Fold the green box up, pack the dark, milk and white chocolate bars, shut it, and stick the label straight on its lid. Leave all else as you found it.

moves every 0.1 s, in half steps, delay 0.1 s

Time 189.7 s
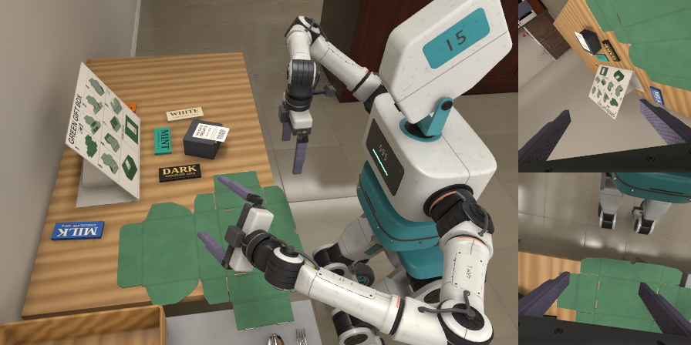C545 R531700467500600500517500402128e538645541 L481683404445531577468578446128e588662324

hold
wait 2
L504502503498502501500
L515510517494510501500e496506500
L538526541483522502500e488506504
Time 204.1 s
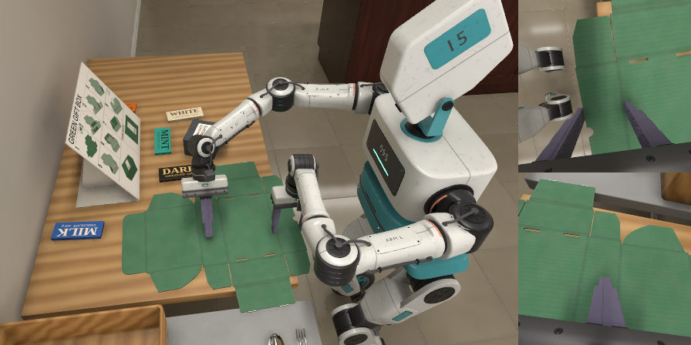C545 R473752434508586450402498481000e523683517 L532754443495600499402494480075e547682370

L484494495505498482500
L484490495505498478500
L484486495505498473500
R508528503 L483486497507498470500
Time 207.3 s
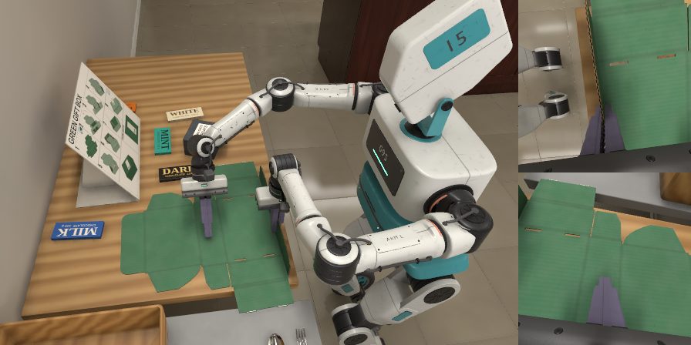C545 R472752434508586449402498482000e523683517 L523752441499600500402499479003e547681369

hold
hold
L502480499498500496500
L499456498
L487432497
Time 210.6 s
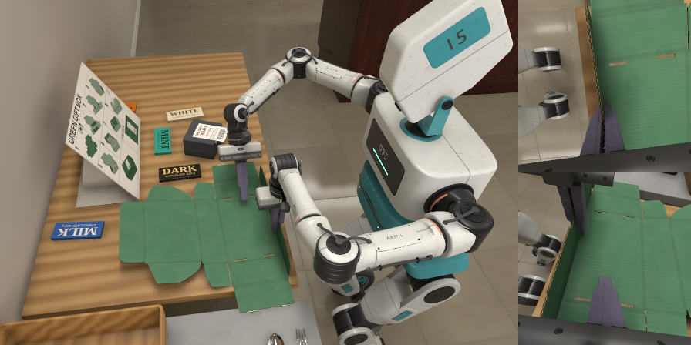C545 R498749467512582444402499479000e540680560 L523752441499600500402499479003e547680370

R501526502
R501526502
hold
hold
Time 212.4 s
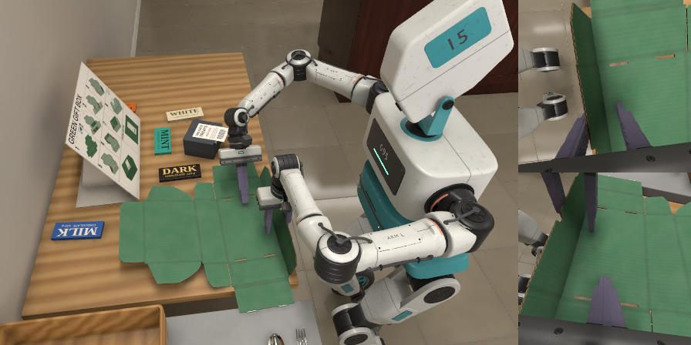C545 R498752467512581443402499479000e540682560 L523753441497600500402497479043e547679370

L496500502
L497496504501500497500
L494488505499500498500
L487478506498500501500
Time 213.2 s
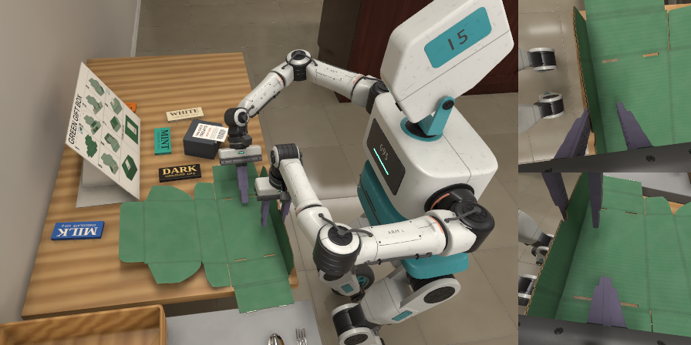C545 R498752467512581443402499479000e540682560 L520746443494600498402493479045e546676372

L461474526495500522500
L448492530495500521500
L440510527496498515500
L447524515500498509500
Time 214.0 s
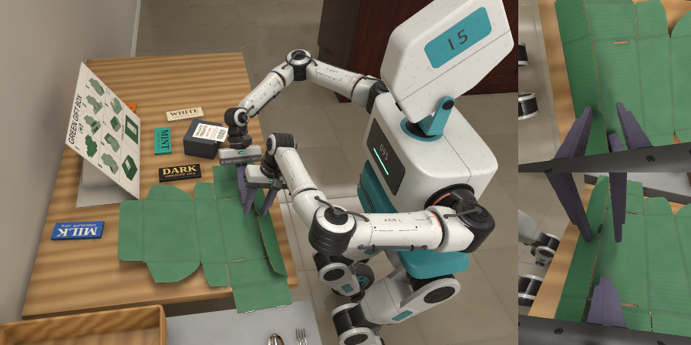C545 R498752467512581443402499479000e540682560 L507742449477597495405476479045e545673382

L555478490
L570478483
L579478474504500498460
L581480460518504491460
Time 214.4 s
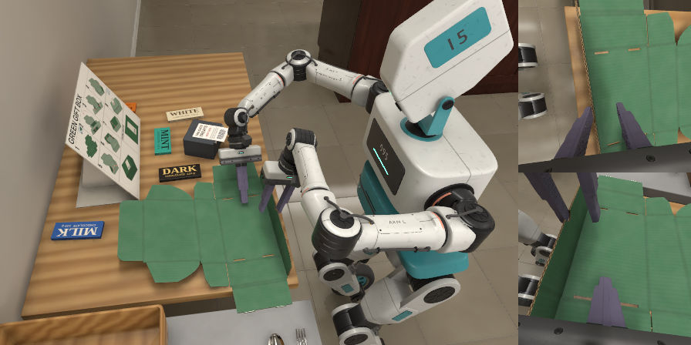C545 R498752467512581443402499479000e540682560 L520737447476597495405475479045e546669377

L578486446532508484460
L570500439546512480500
L560516437552514479470
L548528434555514484500
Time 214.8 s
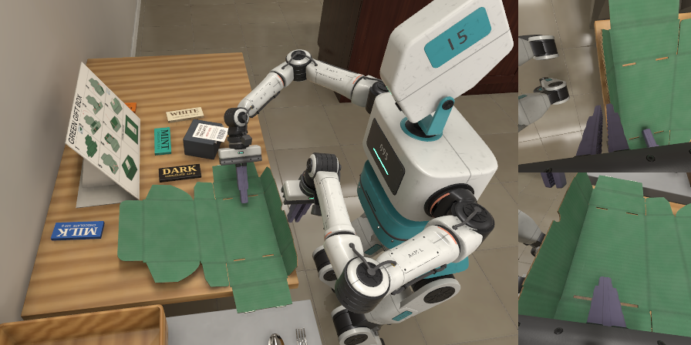C545 R498752467512581443402499479000e540682560 L535734436486596524402491481000e555674351

L535536431552512492500
L520542432548512498500
L501548435544512503500
L478550437538512504500
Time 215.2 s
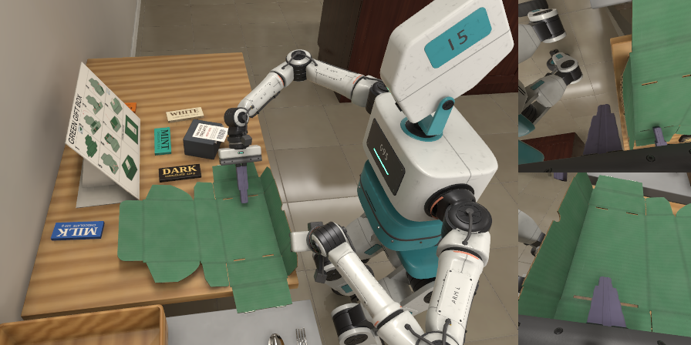C545 R498752467512581443402499479000e540682560 L542742421494580559401501489000e587690323

L459542444530512503500
L444512459519508502500
L433486477
L430476508e442500522
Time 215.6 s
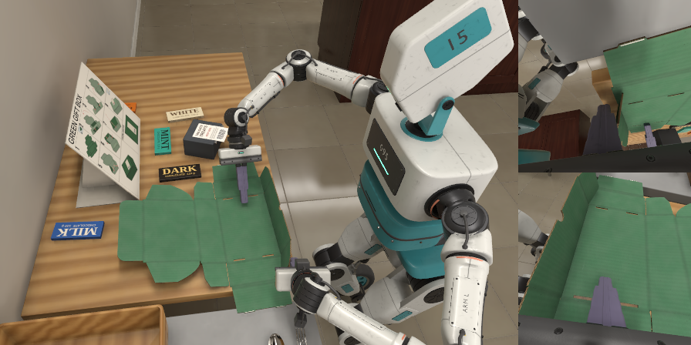C545 R498752467512581443402499479000e540682560 L534748411497567574400500496000e598695319

L437476536500500500500e436494525
L457482562e444498526
L478492573e454504525
L502504568e470508520
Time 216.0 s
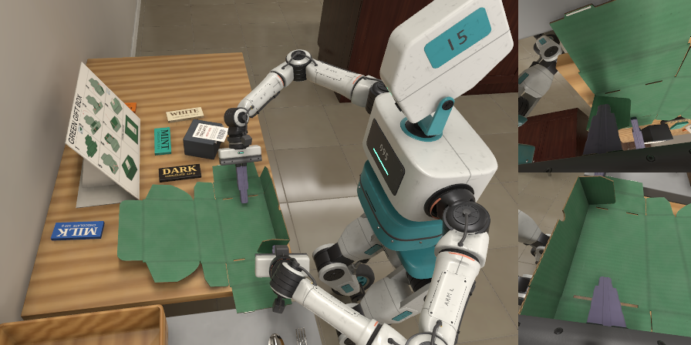C545 R498752467512581443402499479000e540682560 L522743419498567574400500496000e585695325

L516512555
L517516539
L510512520
L497502499
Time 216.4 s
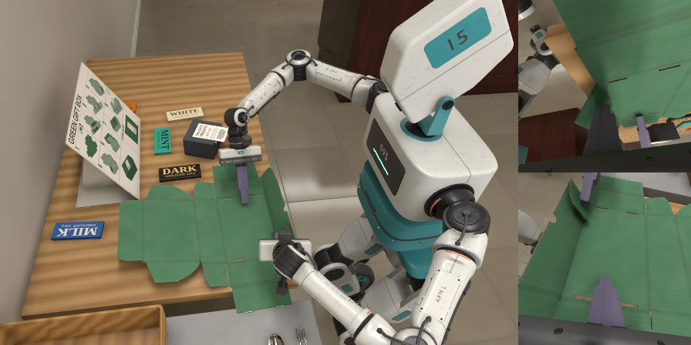C545 R498752467512581443402499479000e540682560 L525745430497567574400500496000e581697328

L484494481
L478490464
L481492452
L489496445
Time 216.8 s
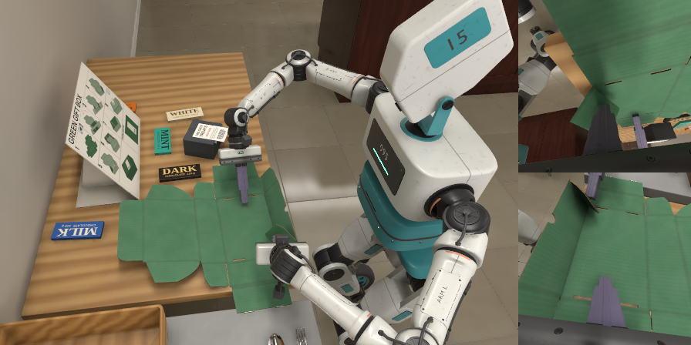C545 R498752467512581443402499479000e540682560 L522743424497567574400500496000e581697327

L499500449
L506502459
L507504470
L504504485
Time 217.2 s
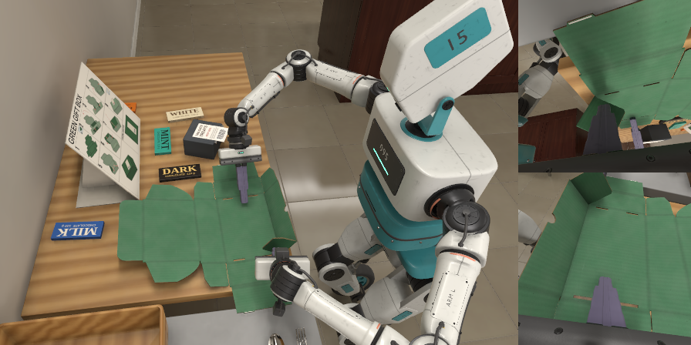C545 R498752467512581443402499479000e540682560 L522743414497567574400500496000e587696324

L500502496
hold
hold
hold
hold
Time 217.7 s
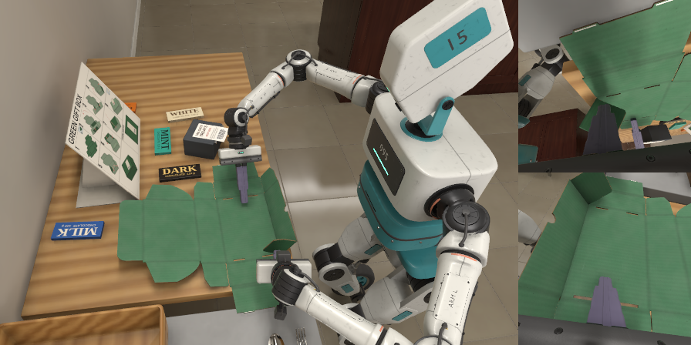C545 R498752467512581443402499479000e540682560 L523743413497567574400500496000e588696323

L498502501
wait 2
R503526501501500497500 L480498481500482500500
R501526502496500497500 L458494456503460501500
R501528502494500496500 L437492435505442502500
R501530502491502495500 L418492425505432502500
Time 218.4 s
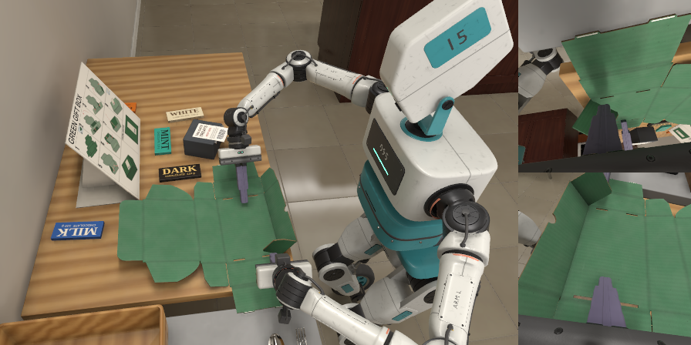C545 R498752467512580441402499479000e541683560 L518742409486566574402500482000e592694321

R501530502491502495500 L403496430506436504500
R501532502492500497500 L392502444507446505500e492496502
R501534502492500497500 L387508456507454505500e470502511
R498536501491500495500 L383510462506460508500e457506517
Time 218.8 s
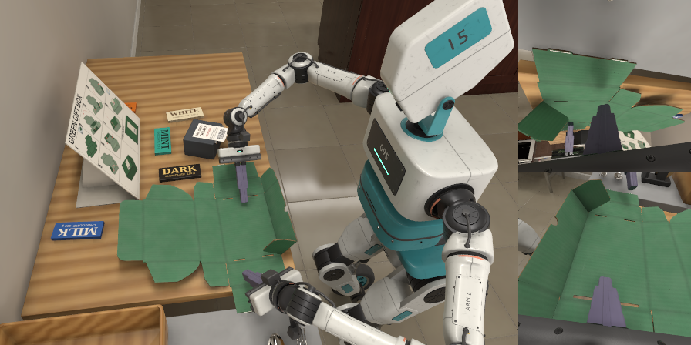C545 R498752467514573433402499479000e542686562 L499741394452562562421500439000e597693319

R498536501491502495500 L380514466506462508500e447512524
R501538502493500495500 L379518468509464509500
R505540506494500496500 L386534481511476513500
R505542506496500496500 L396552498511488517500
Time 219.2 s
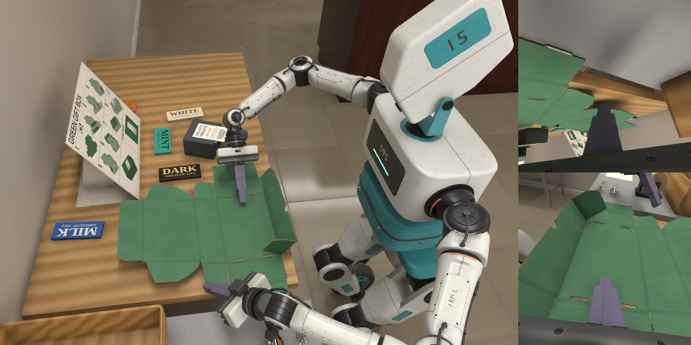C545 R497751466515564425402498480000e544690563 L473743386432555549441500419000e587695324

R504544509496500496500 L421546521506500513500
R504544509496500496500 L445526543503510505500
R506546508500500496500 L462510550501514502500
R506546508502500495500 L475504544500514500500
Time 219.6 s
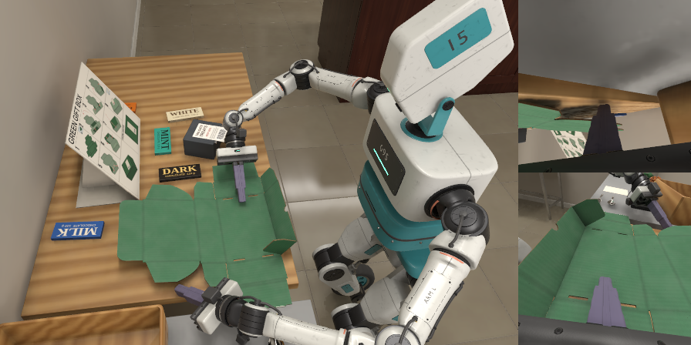C545 R497751467515556418402497480000e545694563 L456750390428546552442500419000e576707335

L489480528498518501500
L504452516501526502500
L521426514507540505500
L536410518513552509500
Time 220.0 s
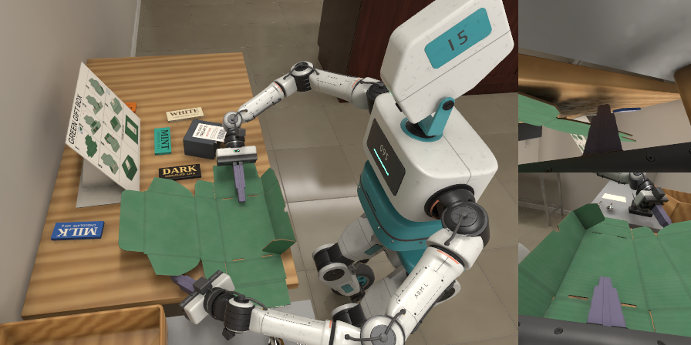C545 R497751467515552416402498481000e546695563 L454745396436545562431500428000e571708341

L552406523516556510500
L565414528516556510500
L578428531514554506500
L588442530510550502500
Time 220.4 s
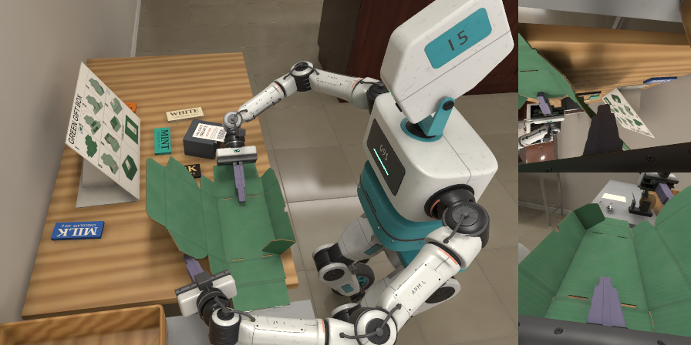C545 R496751467515552416402498481000e546695563 L466727401463534586408500461000e565705344

L596460535499540498500
L597478539487530497500
L588496543480512496500
L574508546478498495500
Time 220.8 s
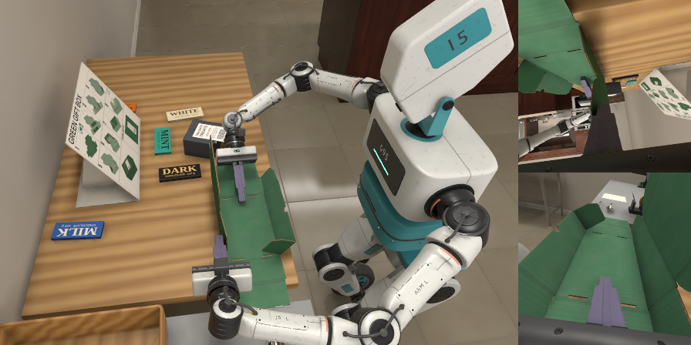C545 R496751467515552416402498481000e546695563 L486717408490535593401499489000e567702341

L574522550478492495500
L577536556479488495500e557486454
L574544550485488496500e551492464
L560542535e540504478
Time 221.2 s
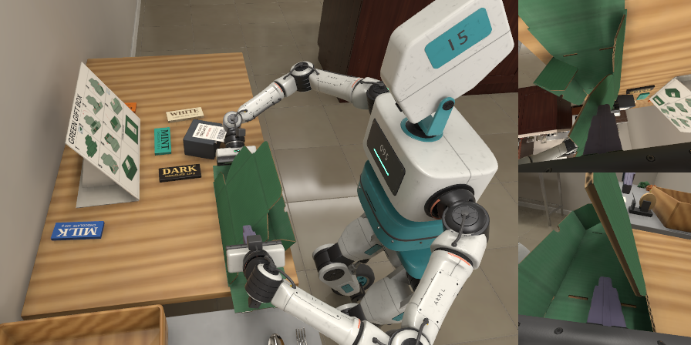C545 R496751467515552416402498481000e546695563 L503721418485551585401500483000e580700329

L531524522501500497500
L488498508
L452476493502502499500
L423462484504502500500
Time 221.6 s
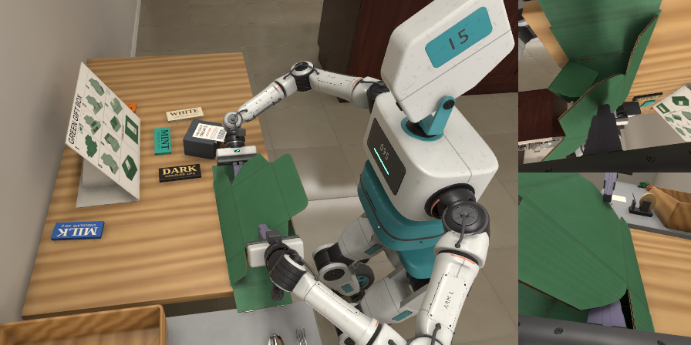C545 R497751467515552416402498481000e546695563 L510726422483553583402500480000e584700327

L407462479507500501500
L400474478513498503500
L397490477515492504500
L397504473518484505500
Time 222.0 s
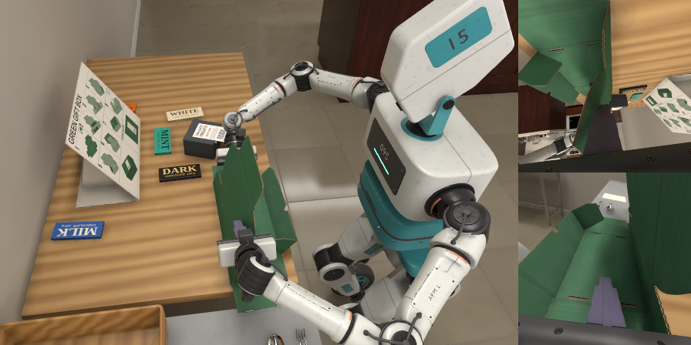C545 R497751467515552416402498481000e546695563 L492718418482548586402500480000e573699335

L404518474518482505500
L418528478513482505500
L428536485506480504500
L433542486503480501500
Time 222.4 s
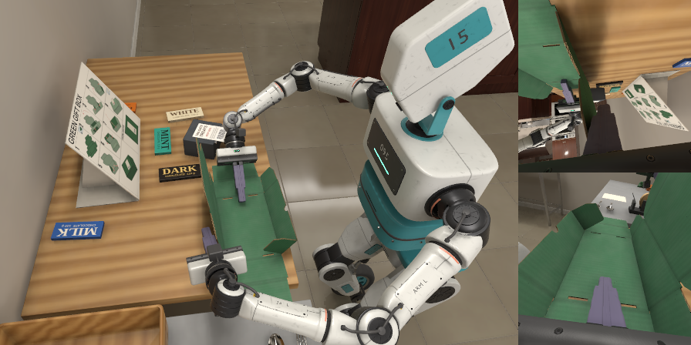C545 R497751467515552416402498481000e546695563 L473720413472536589405500470000e565703344

L443550479500480500500
L462556463492478497500
L489564447485476492500
L521572438480476487500
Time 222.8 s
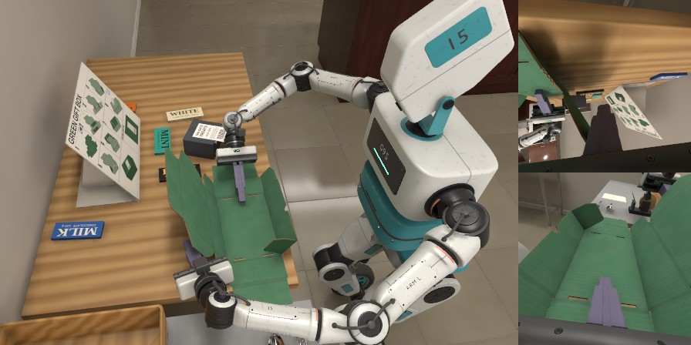C545 R496751467515552416402498481000e546695563 L461730408459537583410500456000e564706347

L536570442479480488500
L539562456481488489500
L530544474488494490500
L513524489
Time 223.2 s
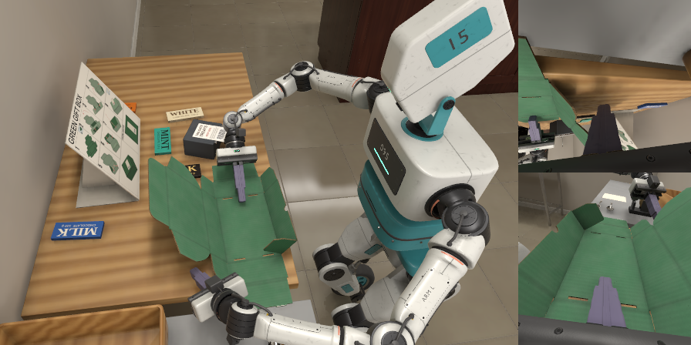C545 R497751467515552416402498481000e546695563 L468744396451552570418499443000e575706336

hold
L496502502499500498500
hold
L496502500500500500500
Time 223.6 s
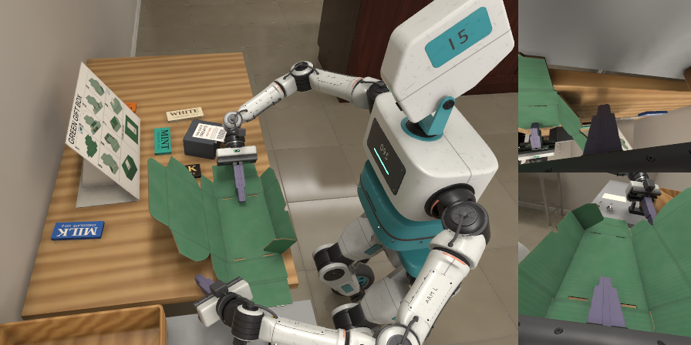C545 R497751467515552416402498481000e546695563 L470746395452555568418500442000e576706335

hold
L498504501
hold
hold
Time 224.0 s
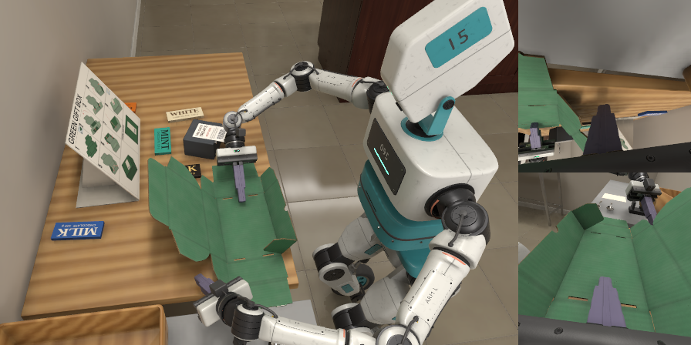C545 R497751467515552416402498481000e546695563 L470746394451554568418500442000e576706335

hold
L496504500
L496506500
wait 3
L512512510500502500500
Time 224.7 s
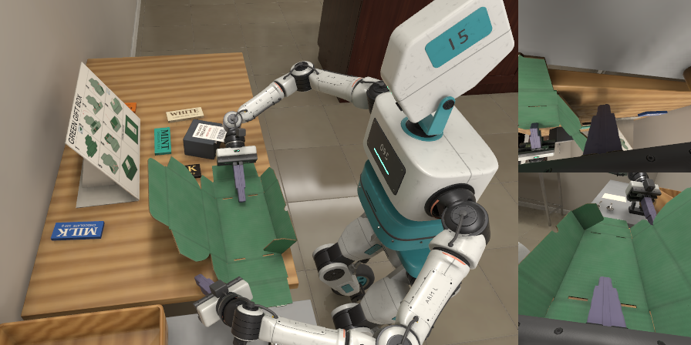C545 R497751467515552416402498481000e546695563 L470746394451554568418500442000e576706335

L528520520500504500500
L545528527500504500500
L557526530502506499500
L565502524505508502500e546500471
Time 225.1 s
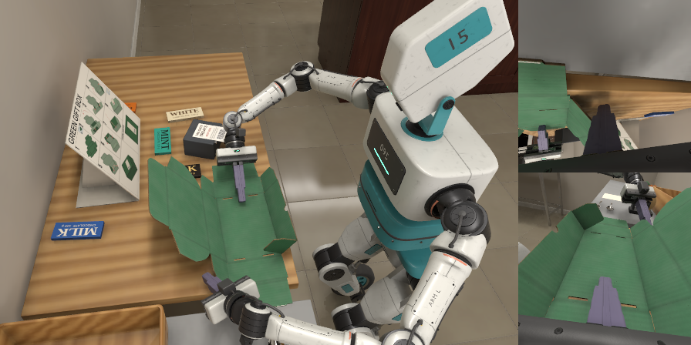C545 R497751467515552416402498481000e546695563 L476749398452554569417499444000e580708332

L573492526507510501500e551494468
L562484540507506501500
L536472558508502503500
L509478572
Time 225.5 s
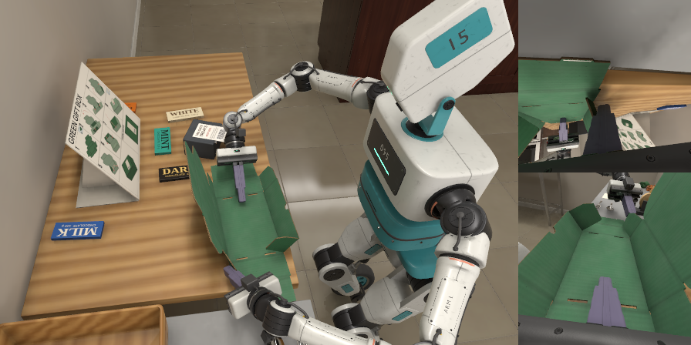C545 R497751467515552416402498481000e546695563 L490746403454549574415500447000e590707326

L486488576
L470504566
L460516551
L465522533500500500500
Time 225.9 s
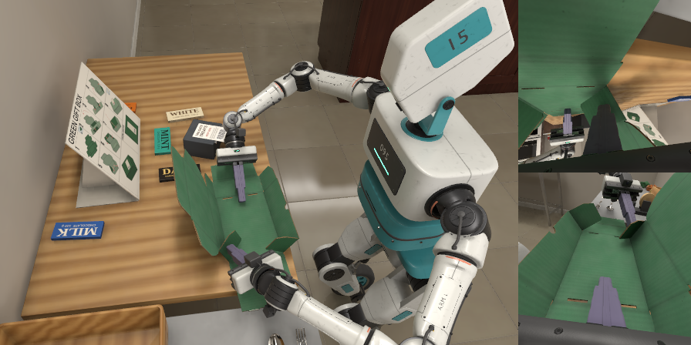C545 R497751467515552416402498481000e546695563 L489743418454547575415500447000e585707329

L477518516
L497508499
L513494489
L523488475
